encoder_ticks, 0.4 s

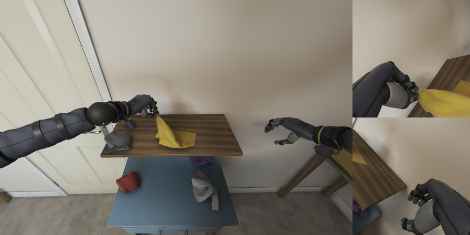R joints -21 124 -17 108 -111 -22 -143, 532 -400 1234, 38 18 -91, 82 39 42, 40, tips 15 19 124, 21 74 125, 4 75 125, -12 75 121, -28 77 109. L joints 79 53 -80 111 45 -28 42, 609 90 1295, 44 -36 -82, -64 52 -57, 0, tips 15 -37 125, 22 -51 126, 4 -51 126, -12 -47 121, -28 -49 109. Torso joints 916. Base. Head 0 38. Camera 136 0 1640, 79 0 -62, 0 -100 0
1815,3455,1852,3272,781,1803,425,40,15,19,124,21,74,125,4,75,125,-12,75,121,-28,77,109,2952,2648,1133,3311,2556,1726,2526,0,15,-37,125,22,-51,126,4,-51,126,-12,-47,121,-28,-49,109,916,0,0,2048,2047,2481

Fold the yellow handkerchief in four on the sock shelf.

1819,3460,1849,3274,780,1801,430,41,15,19,124,21,74,125,4,75,125,-12,75,121,-27,77,109,3015,2693,993,3270,2719,1890,2361,0,16,-52,120,20,-42,123,4,-45,124,-12,-47,121,-28,-49,109,913,0,0,2048,2048,2480
